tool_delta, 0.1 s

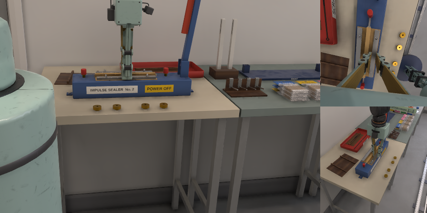R -100 322 1154, 0 100 0, 20 0 -98, 17. Base. Camera 408, 2 36 93, 100 -4 0

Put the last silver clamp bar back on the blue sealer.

R500501500500500500492 B500500500
